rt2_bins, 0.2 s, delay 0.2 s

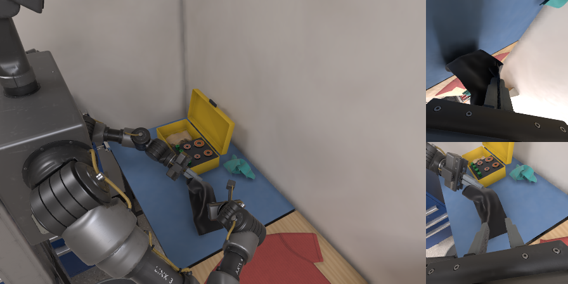R 485 -115 203, 26 70 -67, 94 -35 0, 33. L 502 70 145, 49 -78 -40, 69 7 72, 2. Base. Camera 88 -672 1072, 41 64 -65, 85 -52 3

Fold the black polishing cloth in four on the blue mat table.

0 128 128 128 128 128 128 178 130 131 140 143 116 131 243 128 128 128
